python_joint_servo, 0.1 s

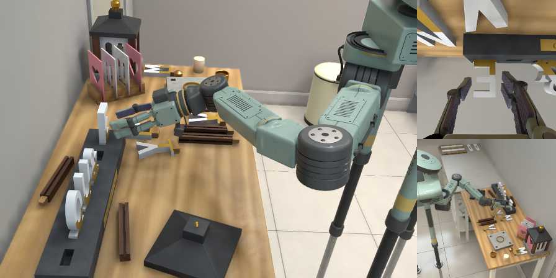R joints -65 92 99 133 -15 -66 -89, 807 -5 897, 94 0 -35, 0 100 0, 61. Torso joints 610. Base. Camera 673 947 1489, -7 -83 -55, -100 4 7
arm.servo_j([-1.139, 1.601, 1.722, 2.315, -0.256, -1.155, -1.557])
arm.gripper.move(0.061)
torso.move(0.610)
base.move(0.000, 0.000, 0.000)

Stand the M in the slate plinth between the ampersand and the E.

arm.servo_j([-1.182, 1.665, 1.656, 2.413, -0.356, -1.202, -1.562])
arm.gripper.move(0.072)
torso.move(0.609)
